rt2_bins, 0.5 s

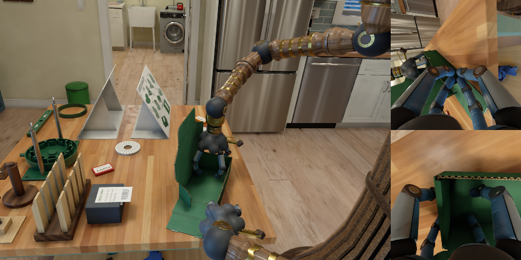R 593 -225 22, 0 -2 -100, 85 53 -1, 90, tips 0 -54 179, 55 3 179, 1 55 179, -55 0 179. L 558 80 45, -12 -84 -53, -64 47 -61, 14, tips 0 17 179, 17 0 179, 0 -17 179, -16 0 179. Base. Camera 663 789 748, 0 -88 -48, -100 -3 5

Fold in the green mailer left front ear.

0 129 128 128 128 128 128 118 128 128 128 128 126 129 127 128 127 128 128 128 178 69 127 128 128 113 237 128 128 128 128 128 128 128 128 128 128 128 128 128 128 128
